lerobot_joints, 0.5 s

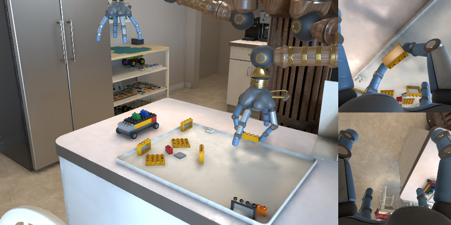R joints 50 106 -84 82 105 -97 -56, 752 -349 1233, 0 0 -100, 0 100 0, 195, tips 0 -110 179, 109 0 179, 0 109 179, -109 0 179. L joints 90 87 -101 135 77 -83 -14, 453 432 964, 5 3 -100, -50 87 0, 60, tips 0 40 179, 134 0 167, 0 -40 179, -132 0 168. Torso joints 347. Base. Camera 1128 1309 1439, -35 -87 -35, -93 37 1
{"right_j1.pos": 50.3, "right_j2.pos": 106.2, "right_j3.pos": -84.4, "right_j4.pos": 82.3, "right_j5.pos": 105.3, "right_j6.pos": -97.5, "right_j7.pos": -56.1, "right_grip.pos": 100, "right_thumb_x.pos": 0.0, "right_thumb_y.pos": -109.6, "right_thumb_z.pos": 178.9, "right_index_x.pos": 109.4, "right_index_y.pos": 0.0, "right_index_z.pos": 179.0, "right_middle_x.pos": 0.0, "right_middle_y.pos": 109.4, "right_middle_z.pos": 179.0, "right_ring_x.pos": -109.4, "right_ring_y.pos": 0.0, "right_ring_z.pos": 179.0, "left_j1.pos": 90.5, "left_j2.pos": 87.4, "left_j3.pos": -100.9, "left_j4.pos": 135.3, "left_j5.pos": 76.9, "left_j6.pos": -83.0, "left_j7.pos": -14.2, "left_grip.pos": 31, "left_thumb_x.pos": 0.0, "left_thumb_y.pos": 39.6, "left_thumb_z.pos": 179.1, "left_index_x.pos": 134.0, "left_index_y.pos": 0.0, "left_index_z.pos": 166.8, "left_middle_x.pos": 0.3, "left_middle_y.pos": -39.8, "left_middle_z.pos": 178.8, "left_ring_x.pos": -132.4, "left_ring_y.pos": 0.0, "left_ring_z.pos": 167.9, "t1.pos": 347.2, "forward.pos": 0.0, "left.pos": 0.0, "turn_left.pos": 0.0}

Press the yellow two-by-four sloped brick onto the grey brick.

{"right_j1.pos": 50.2, "right_j2.pos": 106.2, "right_j3.pos": -84.5, "right_j4.pos": 82.2, "right_j5.pos": 105.4, "right_j6.pos": -97.4, "right_j7.pos": -56.2, "right_grip.pos": 100, "right_thumb_x.pos": 0.0, "right_thumb_y.pos": -109.6, "right_thumb_z.pos": 178.9, "right_index_x.pos": 109.4, "right_index_y.pos": 0.0, "right_index_z.pos": 179.0, "right_middle_x.pos": 0.0, "right_middle_y.pos": 109.4, "right_middle_z.pos": 179.0, "right_ring_x.pos": -109.4, "right_ring_y.pos": 0.0, "right_ring_z.pos": 179.0, "left_j1.pos": 85.9, "left_j2.pos": 92.3, "left_j3.pos": -91.6, "left_j4.pos": 133.8, "left_j5.pos": 86.8, "left_j6.pos": -87.0, "left_j7.pos": -1.3, "left_grip.pos": 23, "left_thumb_x.pos": 0.0, "left_thumb_y.pos": 35.9, "left_thumb_z.pos": 177.9, "left_index_x.pos": 132.7, "left_index_y.pos": 0.0, "left_index_z.pos": 167.7, "left_middle_x.pos": 0.3, "left_middle_y.pos": -34.4, "left_middle_z.pos": 177.3, "left_ring_x.pos": -132.7, "left_ring_y.pos": 0.0, "left_ring_z.pos": 167.7, "t1.pos": 346.9, "forward.pos": 0.0, "left.pos": 0.0, "turn_left.pos": 0.0}
